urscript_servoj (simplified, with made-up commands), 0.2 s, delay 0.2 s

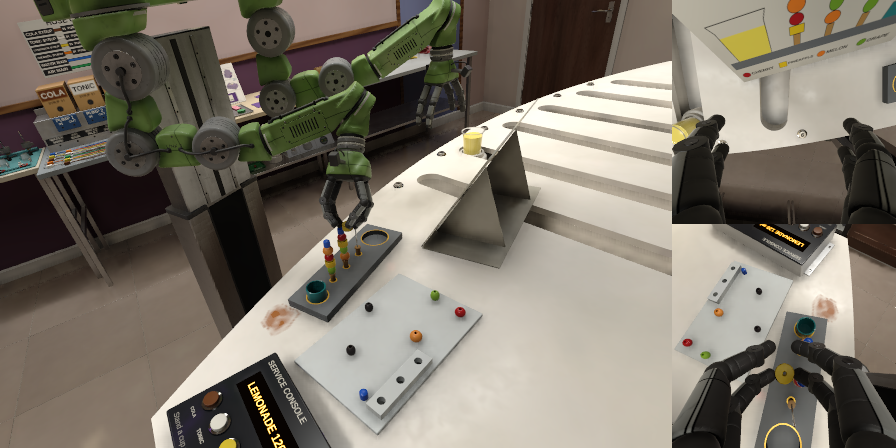R joints -40 -19 91 32 82 153 -50, 439 -58 165, 14 -53 -84, -97 -24 -1, 16, tips 19 -16 147, 18 16 146, -18 18 147, -18 -18 147. L joints 34 -6 94 30 75 -165 115, 447 442 241, 0 0 -100, -28 -96 0, 126, tips 18 74 147, 18 -74 147, -18 -74 147, -18 74 147. Torso joints 832. Base. Camera 881 -604 595, -55 65 -52, 80 58 -14
right: servoj([-0.7005, -0.3307, 1.5831, 0.5512, 1.4342, 2.6775, -0.8641])
right: rq_move(222)
right: set_thumb([0.019, -0.016, 0.147])
right: set_index([0.018, 0.016, 0.146])
right: set_middle([-0.018, 0.018, 0.147])
right: set_ring([-0.018, -0.018, 0.147])
left: servoj([0.5879, -0.0971, 1.6323, 0.5320, 1.3097, -2.8763, 2.0098])
left: rq_move(0)
left: set_thumb([0.018, 0.074, 0.147])
left: set_index([0.018, -0.074, 0.147])
left: set_middle([-0.018, -0.074, 0.147])
left: set_ring([-0.018, 0.074, 0.147])
set_torso([0.832])
set_base([0.000, 0.000, 0.0000])

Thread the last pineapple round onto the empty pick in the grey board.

right: servoj([-0.7716, -0.2889, 1.6181, 0.4389, 1.3721, 2.7891, -0.8393])
right: rq_move(221)
right: set_index([0.018, 0.017, 0.147])
right: set_middle([-0.018, 0.011, 0.145])
right: set_ring([-0.018, -0.011, 0.145])
left: servoj([0.5870, -0.0984, 1.6340, 0.5319, 1.3098, -2.8763, 2.0108])
set_base([0.000, 0.000, -0.0003])
